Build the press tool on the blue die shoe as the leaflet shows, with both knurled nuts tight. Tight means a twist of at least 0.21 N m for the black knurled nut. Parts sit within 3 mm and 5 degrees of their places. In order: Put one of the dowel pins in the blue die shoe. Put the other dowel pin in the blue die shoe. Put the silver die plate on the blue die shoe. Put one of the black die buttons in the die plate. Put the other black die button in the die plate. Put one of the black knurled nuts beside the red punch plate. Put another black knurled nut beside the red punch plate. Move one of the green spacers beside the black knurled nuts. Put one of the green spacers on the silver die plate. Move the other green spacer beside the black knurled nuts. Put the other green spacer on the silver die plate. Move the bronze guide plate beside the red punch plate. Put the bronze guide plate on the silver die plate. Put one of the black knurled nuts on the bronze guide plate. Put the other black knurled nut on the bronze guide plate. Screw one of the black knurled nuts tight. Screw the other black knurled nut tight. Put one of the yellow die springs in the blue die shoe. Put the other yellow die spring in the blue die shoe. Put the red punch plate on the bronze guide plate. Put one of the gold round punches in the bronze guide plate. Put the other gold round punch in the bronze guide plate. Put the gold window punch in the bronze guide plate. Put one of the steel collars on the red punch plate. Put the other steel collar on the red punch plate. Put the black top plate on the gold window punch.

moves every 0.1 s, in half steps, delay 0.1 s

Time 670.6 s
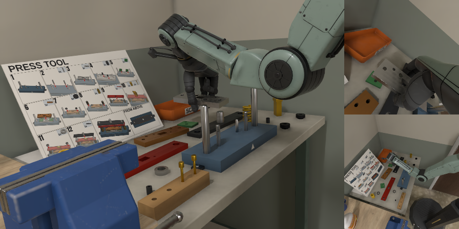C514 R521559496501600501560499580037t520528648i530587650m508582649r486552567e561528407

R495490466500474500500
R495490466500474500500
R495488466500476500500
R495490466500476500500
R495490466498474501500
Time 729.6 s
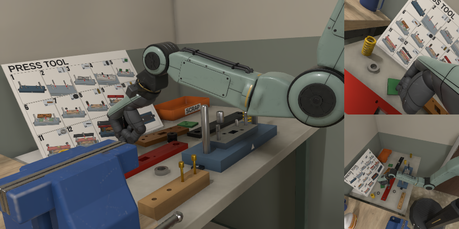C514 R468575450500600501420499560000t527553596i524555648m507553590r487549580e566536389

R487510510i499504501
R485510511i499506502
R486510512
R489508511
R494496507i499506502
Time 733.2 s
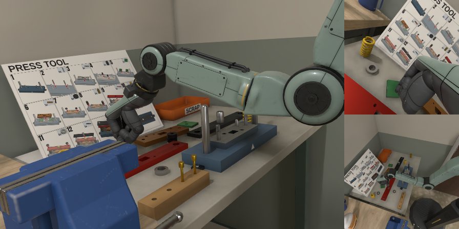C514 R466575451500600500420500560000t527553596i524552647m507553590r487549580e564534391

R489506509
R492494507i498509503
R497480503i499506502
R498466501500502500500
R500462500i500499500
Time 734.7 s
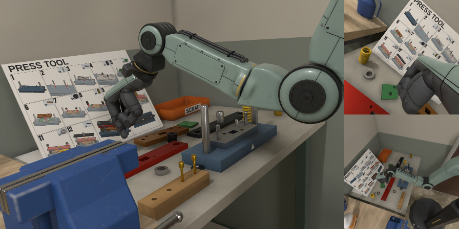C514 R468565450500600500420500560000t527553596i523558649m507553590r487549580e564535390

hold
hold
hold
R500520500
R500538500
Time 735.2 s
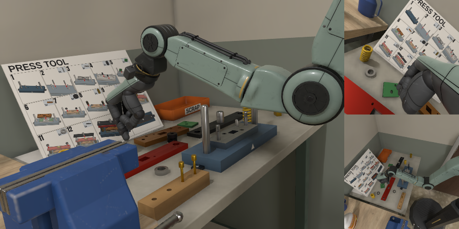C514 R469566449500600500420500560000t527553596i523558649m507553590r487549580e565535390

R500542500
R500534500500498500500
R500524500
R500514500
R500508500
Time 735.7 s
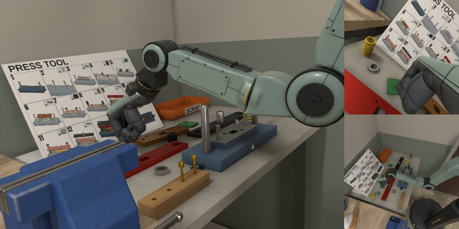C514 R469575449501600500420501560000t527553596i523558649m507553590r487549580e566536389

R500508500i500501500
R494510502
R490508506
R487508510i499504502
R486506512
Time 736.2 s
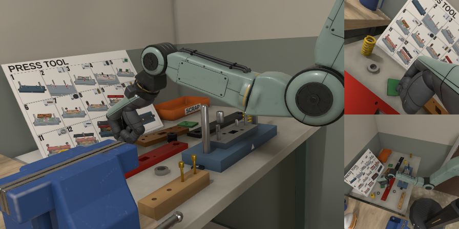C514 R467576450500600500420500560000t527553596i524553647m507553590r487549580e564535390

R487506512i499506503
R487504510i499507503
R490492508
R495478504i499506502
R498464501i499503501
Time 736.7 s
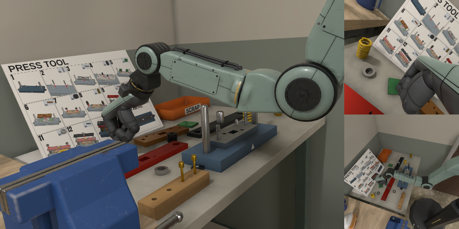C514 R464575453501600500420501560000t527553596i523557649m507553590r487549580e562533392

R500462500i500499500
R500476500
R500492500i500498499
hold
hold
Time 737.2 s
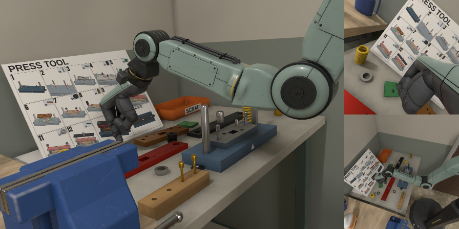C514 R464568453500600500420500560000t527553596i523558649m507553590r487549580e560533393

Ri500498500
Ri500500501
Rt499500509i498510503
Rt498492532i497532505
Rt494465550i496546503
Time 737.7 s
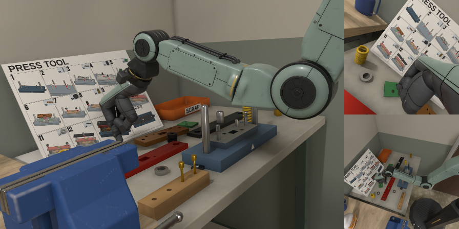C514 R464568453500600500420500560000t527553598i523560650m507553590r487549580e560533393

Rt493439540i498553497
Rt495447519
Rt498468501i500523495
Rt499488497
hold
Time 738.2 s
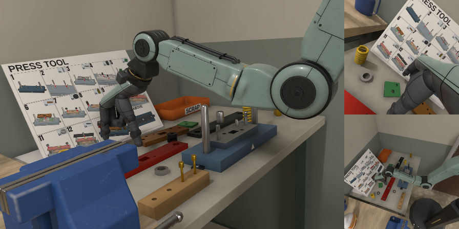C514 R464568453500600500420500560074t520492649i519619650m507553590r487549580e560533393

Rt500497499
Rt500506501i500498501
R499502498500492500500t500510501i500494501
R497504499500482500500t500512501i500492501
R496504500500476500500t500511500i500491500
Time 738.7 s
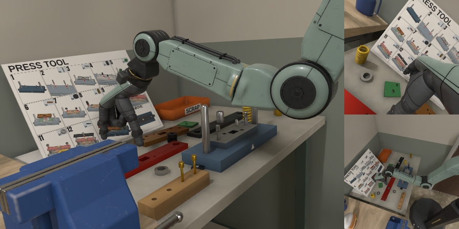C514 R464568453500600500418500558075t519493648i519621649m507553590r487549580e560533393

R494506500498470501500t500511500i500491500
R493506499498466501500t500510500i500490500
R493504499501468502500t500509496i500490500
R496506500501472502500t501510489i500489495
R497506499498474501500t502510484i501489489
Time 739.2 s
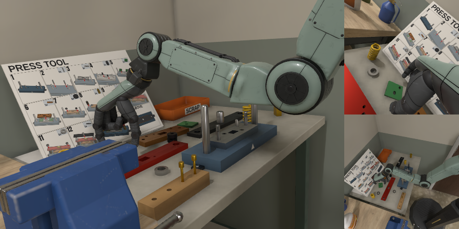C514 R462570452500600500406500533049t520510648i519605650m507553590r487549580e559531397

R497504499498480501500i502490484
R498502501500486500500t501504491i501497492
Ri501497493
R499498498500498500500
R499500498
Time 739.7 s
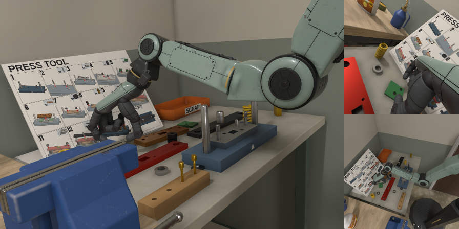C514 R462571452500600500401500517031t522522630i521592635m507553590r487549580e558530400

R500500500i500500499
R500504500
R500520500
R502538499
R500542500
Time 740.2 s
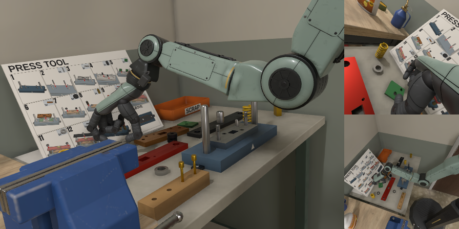C514 R461573452500600500401500516030t522522629i522590631m507553590r487549580e558530399

R500536500
R500528500
R500520500
R500508500
hold
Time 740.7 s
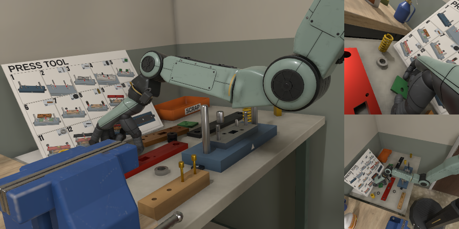C514 R461581452500600500401500516030t522522629i522590631m507553590r487549580e559531399

R502504499
Rt500502499i500499500
Rt501505499i501496500
hold
Rt500499500i501495500
Rt500501500i500499500
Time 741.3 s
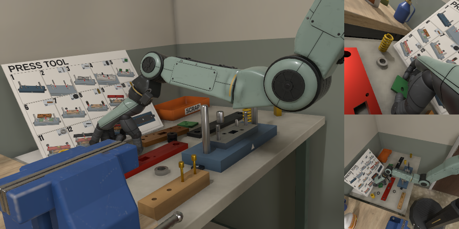C514 R461582452499600500401499516025t522525629i522587630m507553590r487549580e559531399

Rt500505499i500495499m501500497r500500497
Rt501510498i501492498m501500496r500500496
Rt501511497i501491497
Rt501511497i502490497m500500496r500500497
Rm500500496r500500497
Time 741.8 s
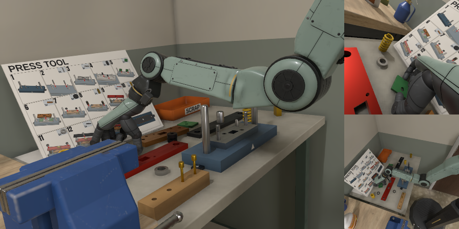C514 R461582452500600500401500516024t522526628i522586630m508553586r487549576e559531399

Rm500500496r500500497
Ri501490497m500500496r500500497
Rm500500496r500501497
hold
R500496500m500500497r500501497
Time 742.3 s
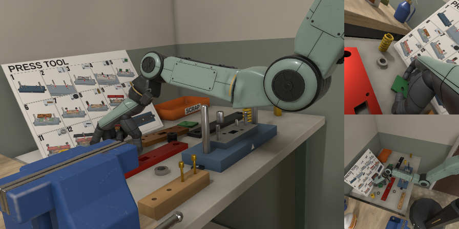C514 R461582452500600500401500516024t522526629i523586630m508553580r487549572e559531399

R500488500
R500478500t501511497m500501498r500501498
R503472501
R513460505m500501499r499502499
R530454516
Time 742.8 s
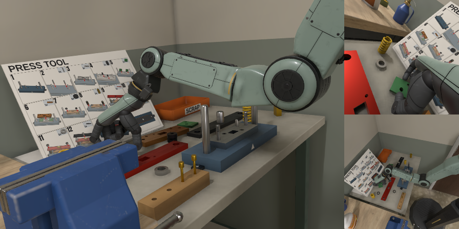C514 R462577452500600500401500516024t523527629i522586630m508554576r487551568e560531399

R559462532500498500500
R585478545
R598486549497496499500
R598488549
R591490547499496498500
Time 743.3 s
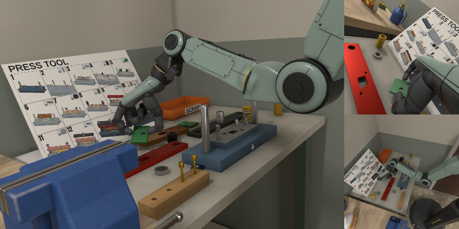C514 R481569463499600500401499514024t523527629i522586630m508554576r486552568e569533401

R579492541
R554504527499498498500
R530518516
R513518505
R505508502
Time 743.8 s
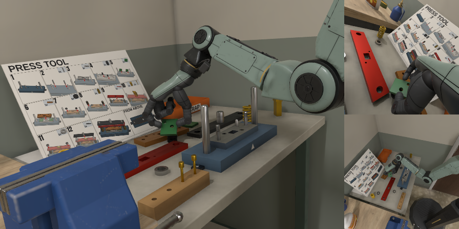C514 R496570470500600500401500512024t523527629i522586630m508554576r486552568e574534403

hold
hold
hold
R500502500500496500500
R502506499502494499500
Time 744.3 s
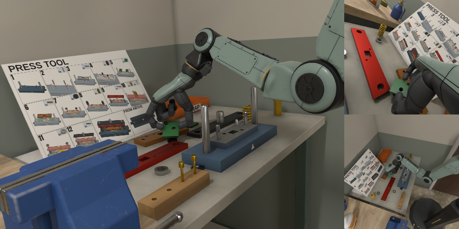C514 R497571471500600500401500512024t523527629i522586630m508554576r486552568e574534403

R502508499
R502508499
R500506500
hold
hold
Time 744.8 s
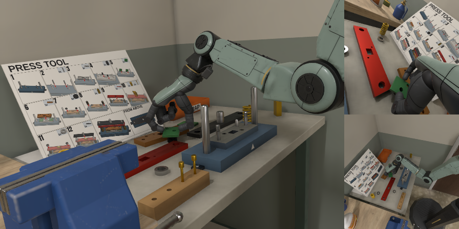C514 R497573471500600500400500510024t523527629i522586630m508554576r486552568e574534403

hold
Rt500505498i501495498
Rt500501500i500499500
Rt500499500i500501500
hold
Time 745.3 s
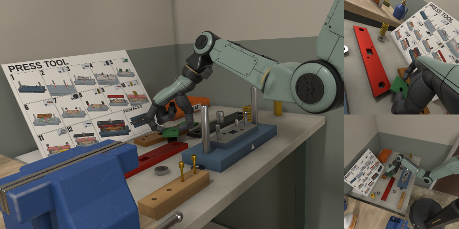C514 R497573471500600500400500510024t523527629i522586631m508554576r486552568e574534403

Rt500498500i500502500
Rt499496500i499504500m500499505r500498504
Rt499494504i499506504m500499507r501497508
Rm500500507r501497508
Rt499498503m500500507r500499506
Rm500500506r500499504
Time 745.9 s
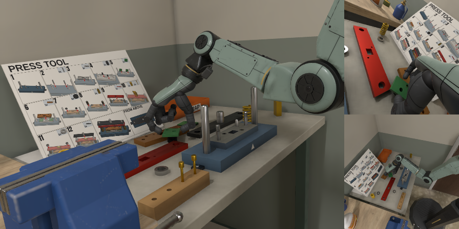C514 R497573471500600500400500510033t522520633i521593634m508553583r487549576e574534403

R502492499m500499505r500500503
R502476499
R500468500r500500501
R500470500
R500480500
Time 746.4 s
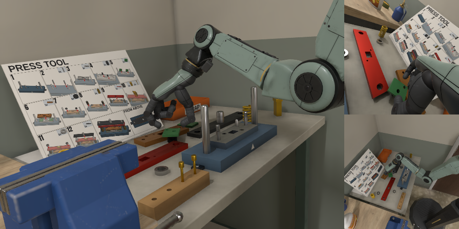C514 R497568471500600500400500510033t521521633i521593634m508552589r487549579e574534403

R500490500
hold
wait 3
Rt500499501i500501502m499500501
Rt501494508i501508510m499501514
Rt501483514i503520515m498514538
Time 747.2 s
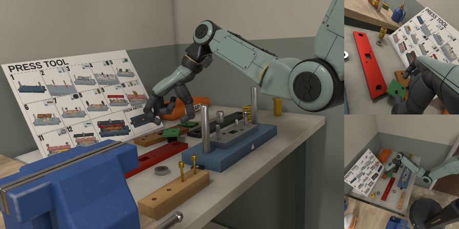C514 R497566471501600500400500510034t521520634i521594636m508552590r487548580e573533404

Rt497473513i508526512m499549555
Rt497475506i507521504m501563544
Rt500486500i506510499m502551519
Rt500494499m502530502
Rt500497499m501514499
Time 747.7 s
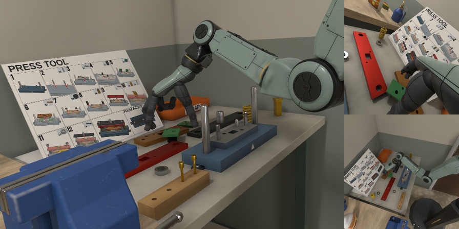C514 R497566471501600500400500510111t520489648i530624649m508615650r487548580e573533404

hold
hold
R498498501500508500500t500507501i500495501m500496500
R498496501500518500500t500511501i500491501m500492500
R500496500501526502500t500513501i500489500m500490500
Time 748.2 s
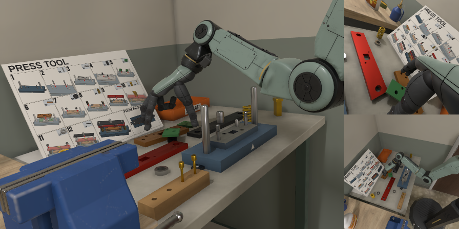C514 R497566471500600500401500514112t520491648i530622650m508623650r487548580e573534404

R502496499501532502500t500511500i500490500m500489500
R502496499500536500500t500511500i500490500m500489500
R500494500500536500500i500490500m500489500
R500496500500534500500t500508500i500490500m500490500
R498496501500534500500i500501500m500499500
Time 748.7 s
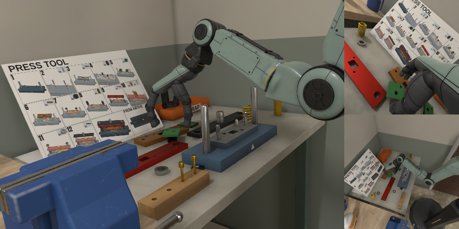C514 R497564471500600500412500547075t520509648i530602650m508604650r487548580e576536397

R500496500500534500500t500511500i500499500m500498500r500500498
R500494500502536499500t500501500i500497500m500497500r500500501
R500494500502536499500t500502500i500498500m500497500r500500501
R500494500500534500500t500508500i500495500m500494500r500500498
R500496500500534500500t500498500i500499500m500498500r500501500
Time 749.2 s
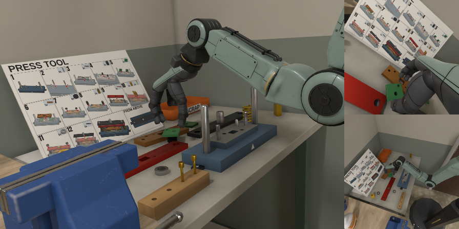C514 R497563471500600500430500572066t520515649i530601650m508601650r487548580e575537393

R500496500502534499500r500500501
R500496500502534499500t500494500
R497496499500534500500
R498496501499536498500
R500494500499536498500
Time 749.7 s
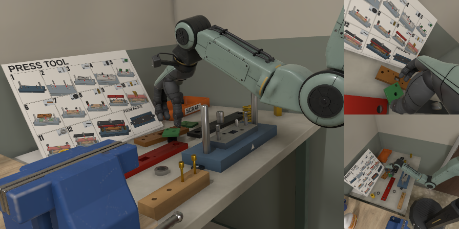C514 R497562471500600500458500591066t519514649i530599650m508599650r487548580e573537391

R500494500500534500500
R500494500500534500500
R500496500500534500500
R500496500500534500500
R498496501499532498500
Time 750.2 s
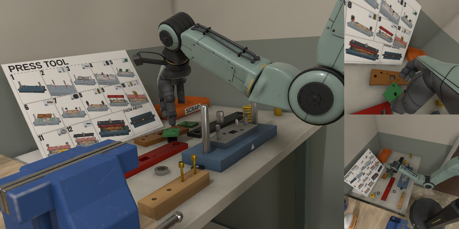C514 R497561471499600500494500600066t519513649i530599650m508599650r487548580e567535392

R498496501499528498500
R500496500499520498500
R500496500502514499500
hold
R500500500500502500500
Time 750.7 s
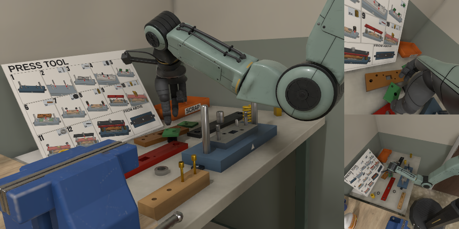C514 R497560471500600501512499599066t519513649i530599650m508599650r487548580e563534393

hold
hold
R502520499499500498500
R502540499
R502544499
R502536499
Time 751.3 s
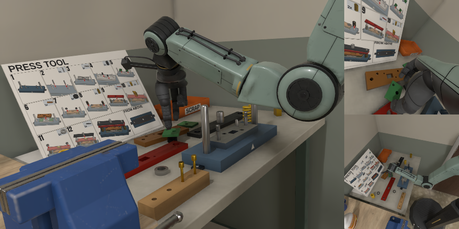C514 R497564471501600500512500599066t519513649i530599650m508599650r487548580e564534393

R500528500
R500520500
R500510500
hold
hold
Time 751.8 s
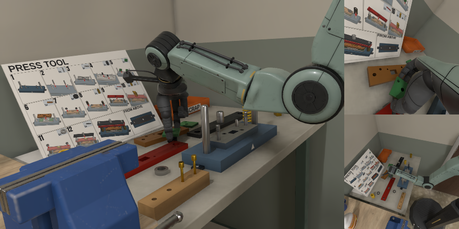C514 R497571471501600500512500599066t519513649i530599650m508599650r487548580e565535392

Rt500504500i500497500m500497500
Rt500506500i500495500m500495500
Rm500495500
Rt500504500i500495500m500495500
Rt500499500i500495500m500495500
Ri500495500m499500500
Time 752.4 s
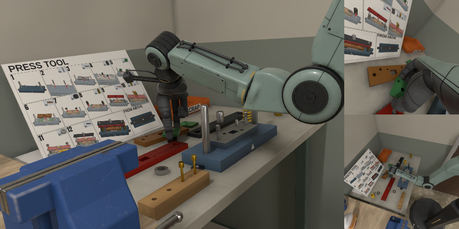C514 R497571471501600500512500599056t520518649i530593650m508593650r487548580e565535391

Rt500505500i500498500m500499500r500500499
Rt501515498i500496499m500495499r500500497
Rt502524496i499492498m500490497r500500496
Rt502524496i499490498m500489497r500500496
Rt501524496i499487498m500487497r500500496
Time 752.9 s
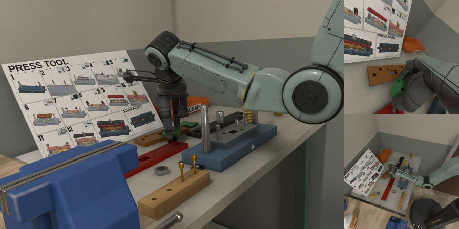C514 R497571471501600500512500599053t520520648i530592650m508592650r487548577e565535391

R500496500r500500497
R500488500r500500497
R500482500m499488497r500501497
R500478500
R504468498500498500500t502524495r500501497
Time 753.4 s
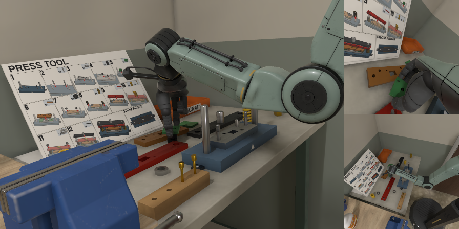C514 R497568471501600500512500599052t519520649i531591650m508592650r487549571e565535392

R508454499500496500500
R524456496500488500500r500501497
R545472494500474500500
R561486490497466499500
R567488490497464499500r500501499
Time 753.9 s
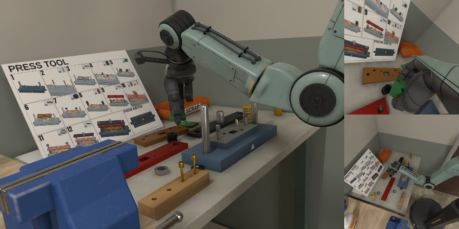C514 R504560470501600500498500600052t520520649i531591650m508592650r487551568e569536391

R565488491500464500500
R563488489500466500500
R563488489500466500500
R563488491500466500500
R565488491500464500500
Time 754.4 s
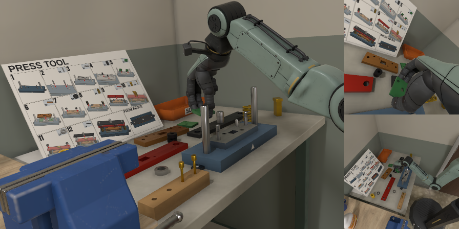C514 R522557467501600500464500593052t520520649i531591650m508592650r487551567e584541384

R565486491500464500500
R563488489497466499500
R563488489497466499500
R559490491499466498500
R555490492500470500500
